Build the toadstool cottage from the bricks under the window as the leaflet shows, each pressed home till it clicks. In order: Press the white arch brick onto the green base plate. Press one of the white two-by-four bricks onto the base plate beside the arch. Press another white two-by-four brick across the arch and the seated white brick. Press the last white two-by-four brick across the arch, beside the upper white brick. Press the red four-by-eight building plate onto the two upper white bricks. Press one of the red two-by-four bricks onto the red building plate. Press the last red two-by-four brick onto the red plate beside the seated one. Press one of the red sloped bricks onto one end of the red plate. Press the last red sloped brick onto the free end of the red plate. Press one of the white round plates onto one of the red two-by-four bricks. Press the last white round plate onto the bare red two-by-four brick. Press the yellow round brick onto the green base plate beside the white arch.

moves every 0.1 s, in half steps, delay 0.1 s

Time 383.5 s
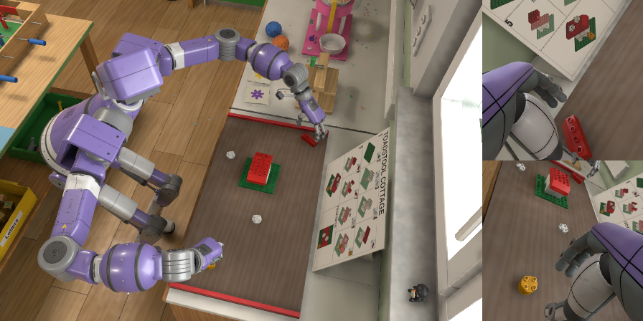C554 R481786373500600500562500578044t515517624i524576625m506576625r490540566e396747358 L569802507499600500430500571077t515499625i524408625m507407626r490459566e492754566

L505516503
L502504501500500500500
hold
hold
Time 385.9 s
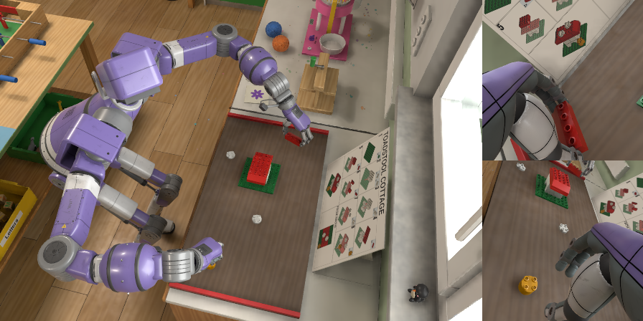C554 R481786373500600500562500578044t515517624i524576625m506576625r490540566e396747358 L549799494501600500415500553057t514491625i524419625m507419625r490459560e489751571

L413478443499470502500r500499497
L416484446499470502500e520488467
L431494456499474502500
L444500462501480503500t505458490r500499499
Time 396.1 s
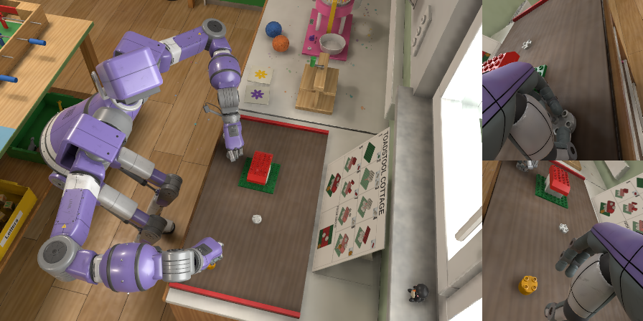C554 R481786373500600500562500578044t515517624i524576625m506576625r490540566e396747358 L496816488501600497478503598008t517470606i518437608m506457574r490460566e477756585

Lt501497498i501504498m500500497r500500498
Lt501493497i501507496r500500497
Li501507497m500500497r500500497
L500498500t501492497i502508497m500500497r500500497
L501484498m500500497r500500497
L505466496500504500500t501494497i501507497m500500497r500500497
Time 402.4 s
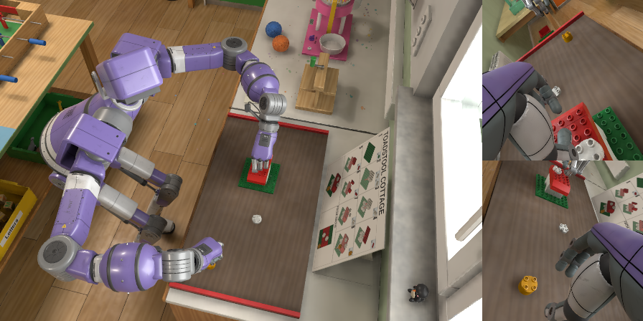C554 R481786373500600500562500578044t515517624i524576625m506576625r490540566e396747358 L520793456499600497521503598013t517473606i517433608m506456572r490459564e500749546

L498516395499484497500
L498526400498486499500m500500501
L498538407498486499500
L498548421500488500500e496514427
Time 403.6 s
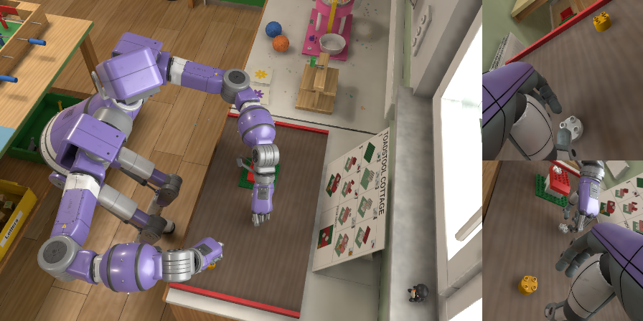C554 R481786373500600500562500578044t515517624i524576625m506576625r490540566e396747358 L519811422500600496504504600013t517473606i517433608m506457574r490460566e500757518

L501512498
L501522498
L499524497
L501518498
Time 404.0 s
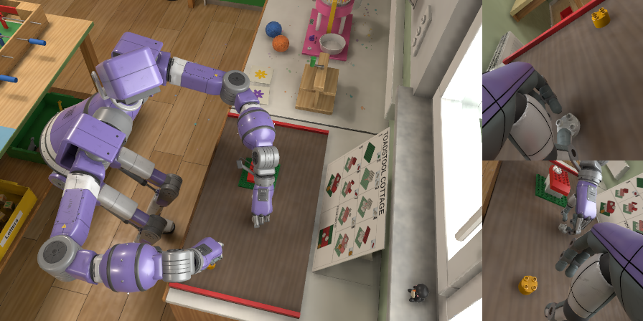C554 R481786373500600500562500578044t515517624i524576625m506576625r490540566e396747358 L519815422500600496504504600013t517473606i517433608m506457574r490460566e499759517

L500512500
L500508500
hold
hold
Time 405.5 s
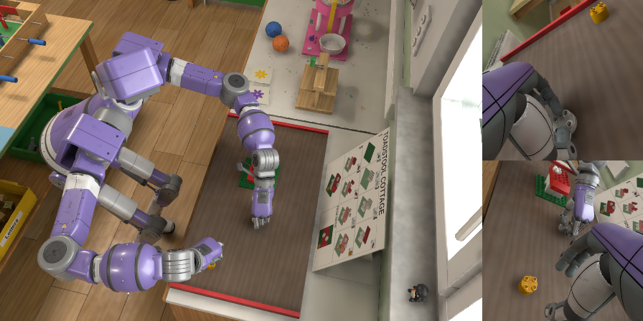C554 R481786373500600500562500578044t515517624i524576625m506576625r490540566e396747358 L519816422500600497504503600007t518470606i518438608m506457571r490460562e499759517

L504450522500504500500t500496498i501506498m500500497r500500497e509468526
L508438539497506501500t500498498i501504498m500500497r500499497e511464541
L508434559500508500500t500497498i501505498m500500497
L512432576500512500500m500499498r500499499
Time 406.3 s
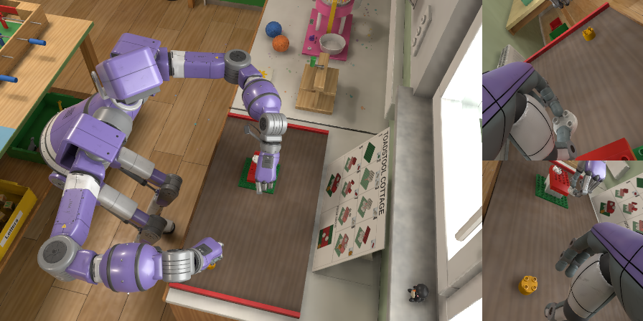C554 R481786373500600500562500578044t515517624i524576625m506576625r490540566e396747358 L523793446499600496517504598008t518469607i518438608m507455564r490458557e501749541

L511496570502510501500i502509496m500500499
L509514554500508500500
L506526531500506500500i501508496
L503524514t500497498i501505497
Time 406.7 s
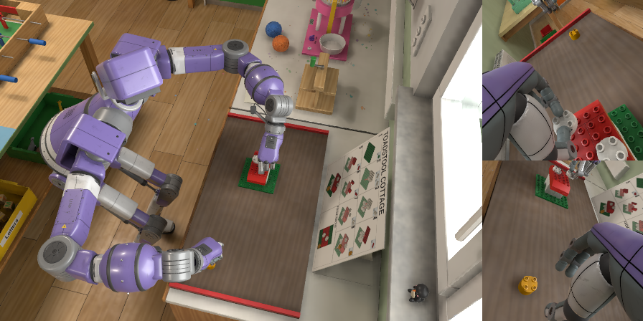C554 R481786373500600500562500578044t515517624i524576625m506576625r490540566e396747358 L525794460500600496524504597008t518469607i518438608m507455563r490457556e499751549

L499516504
L499506502502500501500t500498498i501504498m500500501r500500501
Lm500500502
L501500498500500500500r500500502
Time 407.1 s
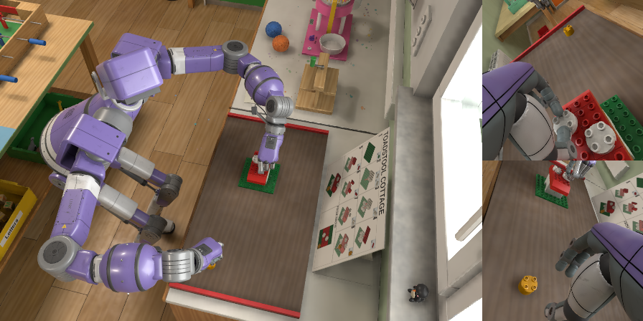C554 R481786373500600500562500578044t515517624i524576625m506576625r490540566e396747358 L525796461499600497525503597008t518469607i518438608m507455563r490457556e499752549

hold
L501502498500504500500
L502504497499506502500
L502506497
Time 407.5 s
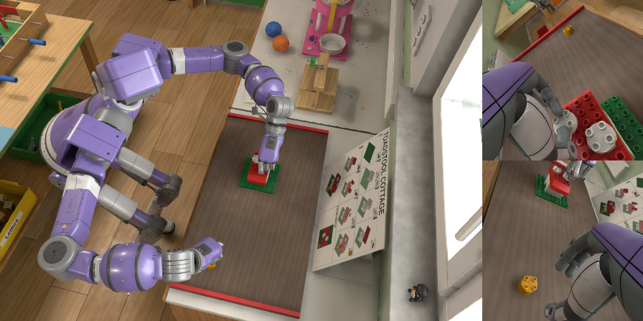C554 R481786373500600500562500578044t515517624i524576625m506576625r490540566e396747358 L525797461499600497527503596008t518469607i518438608m507455565r490457558e499752548

L503506499500502500500
L500506500
L499506502
hold
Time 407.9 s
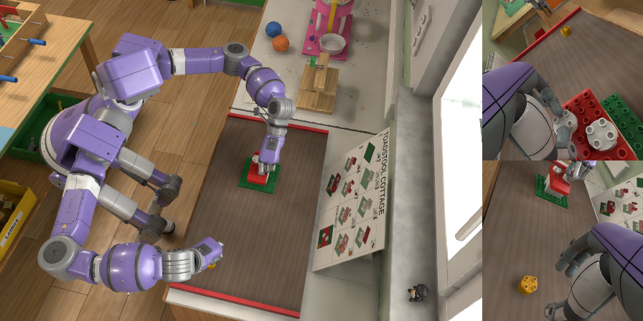C554 R481786373500600500562500578044t515517624i524576625m506576625r490540566e396747358 L526798461498600497528504596008t518469607i518438608m507455565r490457558e499753548

L501502503
L499502502t500497498i501506497
Li501507497m500500499r500500499
L500504500t500496498
L501504498t500495497i501508496r500500498
L501510498t500494497i502509496m500500499
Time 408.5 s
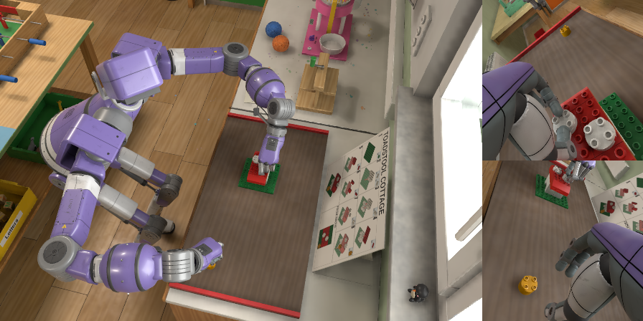C554 R481786373500600500562500578044t515517624i524576625m506576625r490540566e396747358 L526798461499600497528504596008t518469606i518438608m507455564r490457557e499753548

L500516500
L500520500
L500522500
L500524500
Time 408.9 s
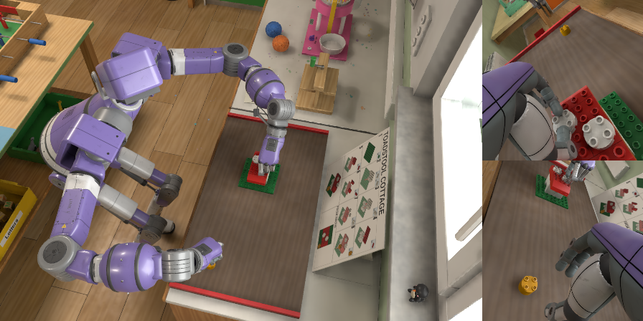C554 R481786373500600500562500578044t515517624i524576625m506576625r490540566e396747358 L526799461499600496528504596008t518469606i518437608m507455563r490457556e499754548

L500528500
hold
hold
L498520499
L498512499
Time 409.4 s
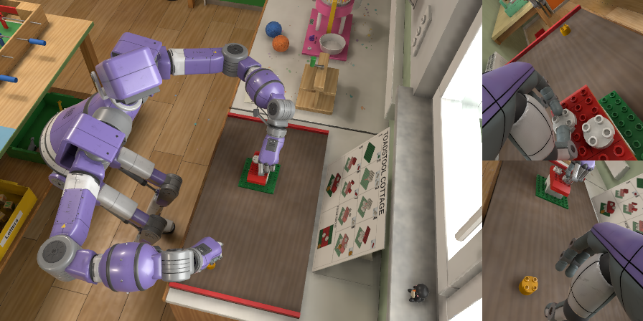C554 R481786373500600500562500578044t515517624i524576625m506576625r490540566e396747358 L526799461499600496528504596008t518469605i518437607m507455563r490457556e499754548

L498508499
L500504500e500494500
L500504500
hold
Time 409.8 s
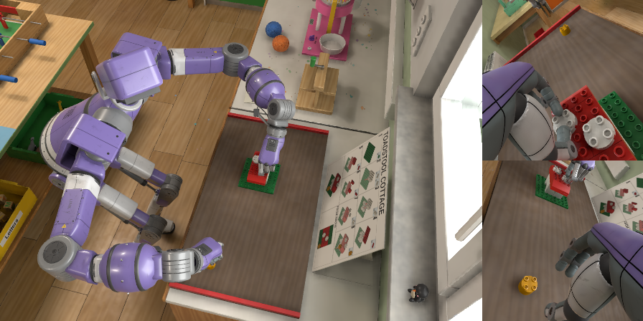C554 R481786373500600500562500578044t515517624i524576625m506576625r490540566e396747358 L526799461499600497528504596008t518469606i518438608m507455563r490457556e499753548

hold
hold
R500504507496492492500 L500504500t500497498i500505498
R498510513488484485500 Lt500500499i500501500
R498518518486480481500 L500502500t500501500i500499500
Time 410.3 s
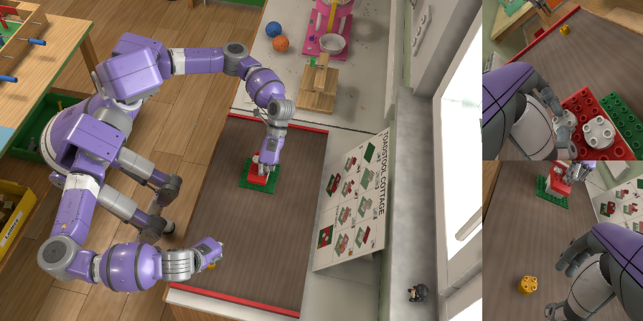C554 R481787374504600498559499581044t515517624i524576625m506576625r490540566e394746358 L526799461499600497528504596008t518469606i518438608m507455563r490457556e499753548

R498526518487480479500 Lt500502500i500498500
R498530518488478478500 L500500500t500503500i500497500
R496532517488478478500 L500498500
R496534517490478476500 L500490500t500502500i500497500
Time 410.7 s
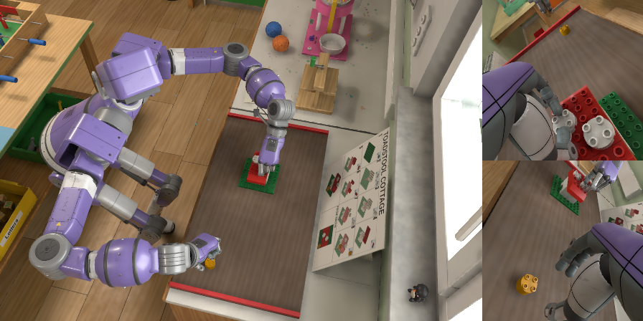C554 R481792378521597490546499589044t515517624i524576625m506576625r490540566e389744358 L526799461498600497528504596011t518472606i518436608m507455563r490457556e499753548

R496534517490478476500 L501482503m500500501r500500501
R497536515491478477500 L503476514500494500500m500501505r500501505
R497538515491480477500 L504472529500488500500t499503500i499497500m500502507r500503506
R498534511493484481500 L506468555501480498500t498508501i498492500m500501507r500502507
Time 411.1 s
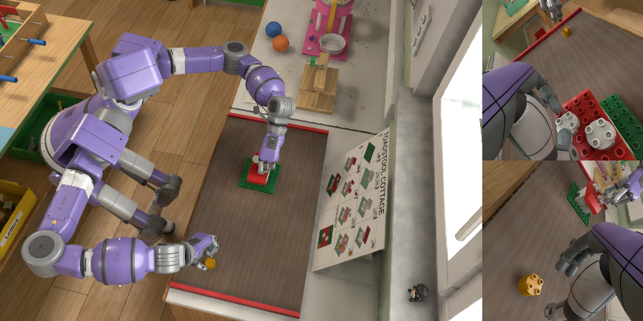C554 R481800381539591488530500595044t515517624i524576625m506576625r490540566e386742359 L526795463499600497525503597014t518473606i518433608m507456566r490458559e498751551

R497526508496488488500 L507468575503472499500t498511503i498487503m500500506r500501505
R499514504 L511470587502468501500t497515511i498484512e467476581
L512474593502466501500t499514515i499484517r500500502e460476584
L511478594503466499500t500516513i500488512e453482580
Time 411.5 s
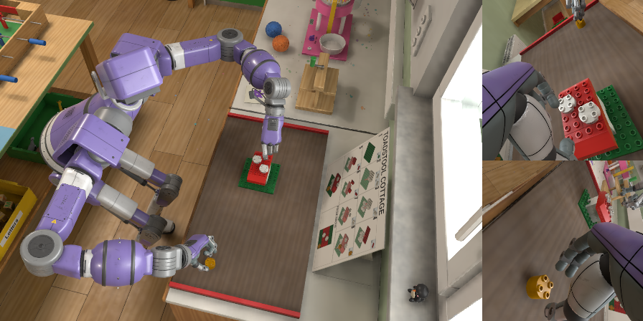C554 R481804382547588489524500597044t515517624i524576625m506576625r490540566e385743359 L528788479500600498505502600037t515488614i515416617m507457573r490460565e491746568

L511482594503466499500t501511507e451488573
L511488584502468501500t502505503i500497501m500500501
R500504500500500500500 L508498573503472502500t501502501
R500500500 L506504552502480501500t500501500
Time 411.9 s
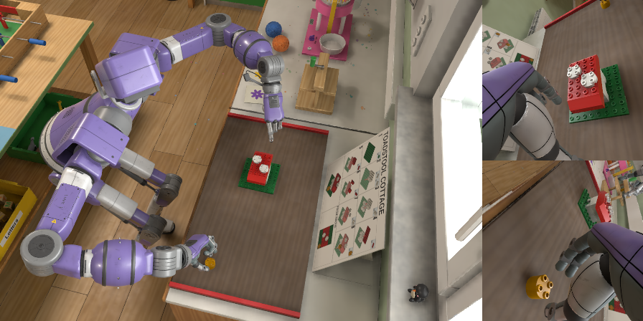C554 R481804382547588489524500597044t515517624i524576625m506576625r490540566e385742359 L530785498500600499480501598055t516501625i515406626m507457574r490460566e482745582

L504510537502486501500t499501500
L502508518
hold
hold
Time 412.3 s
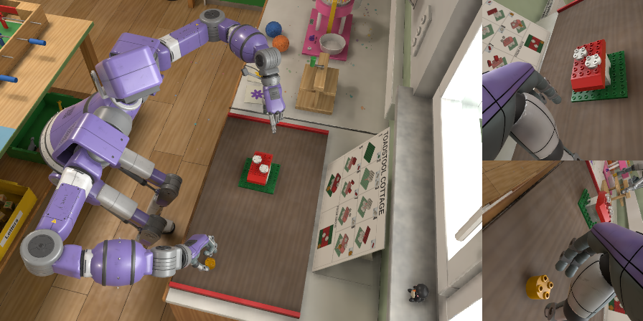C554 R481804382547588489524500597044t515517624i524576625m506576625r490540566e385742359 L531786505500600500472500596056t515502625i515405626m507457574r490460566e479745585

hold
hold
R500514500e500512500 Le503510499
R500528500
R500532500
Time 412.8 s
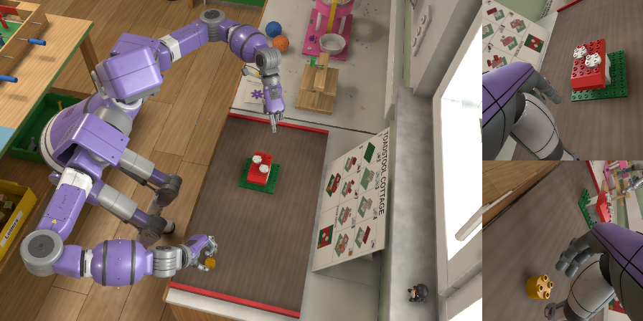C554 R481807382547588489524500597044t515517624i524576625m506576625r490540566e386744359 L531787505499600500472500596056t515502625i515405626m507457574r490460566e479746585

R501526498t500503500i500497500m500497500
R500524500t500505500i500495500m500495500
R499514502t500505500i500495500m500495500
Rt500504500i500495500m500495500
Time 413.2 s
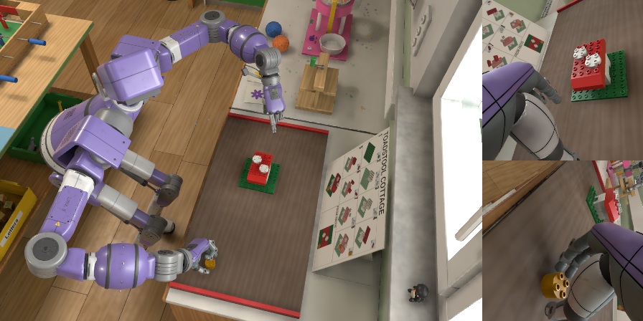C554 R481812382547588489524500597037t515520624i524572625m506573625r490540566e387745359 L531786505500600500472500596056t515502625i515405626m507457574r490460566e479746585

R500502500t500504500i500495500m500495500
Rt500504500i500494500m500495500
Rt500504500i500494500m500495500
Rt500499500i500493500m500499500
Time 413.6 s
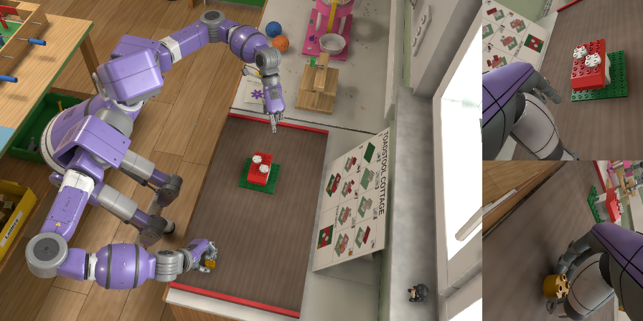C554 R481812383547588489524500597029t515524624i524568626m506567626r490540566e387745359 L531786505500600500472500596056t515502625i515405626m507457574r490460566e479746585

R500500500i500492499
R503492507i500491499
R507480519t501511498i499495498m500495498
R511472541t503527493i498491497m500489496r500500497
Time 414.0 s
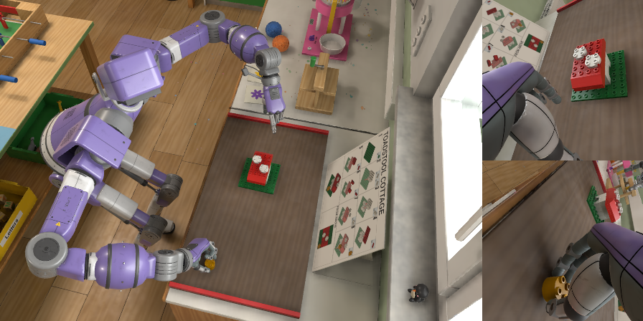C554 R482811384547588489524500597028t515521625i524563626m506566625r490540566e387745359 L531786505500600500472500596056t515502625i515405626m507457574r490460566e479746584

R516470562t503528492i498490496m500489496
R521470579t503527491i498486495m499489495r500500497
R523472591t503528490i498485495m499487495r500500497
R525476594
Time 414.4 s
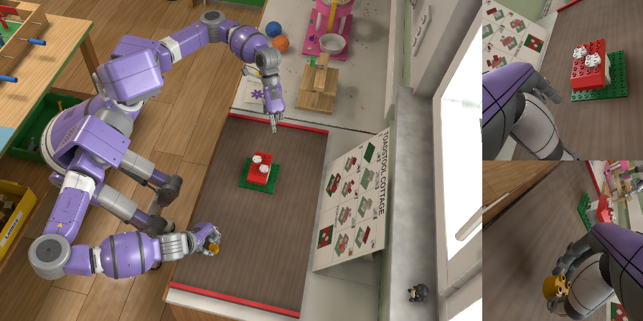C554 R485804398547588488524500597024t515525624i524564626m506565625r490540563e392749358 L531786505500600500472500596056t515502625i515405626m507457574r490460566e479746585

R527480596i497485495r500500497
R528484598501502498500r500501497e570544504
R528486598e581540509
R528490601r500501498
